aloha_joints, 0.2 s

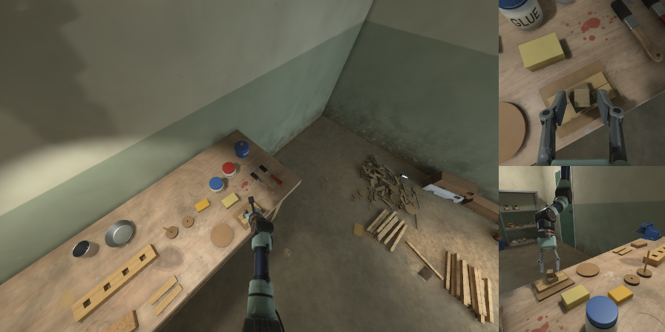R joints 9 15 62 19 -44 148, 541 -37 70, 57 13 -81, 22 -97 0, 48. Torso joints 536. Base. Camera 270 -7 925, 54 -5 -84, -9 -100 0
[0.165, 0.256, 1.082, 0.329, -0.773, 2.581, 0.50, 0.536, 0.000, 0.000, 0.000]

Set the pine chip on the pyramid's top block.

[0.171, 0.213, 1.230, 0.303, -0.873, 2.617, 0.91, 0.536, 0.000, 0.000, 0.000]
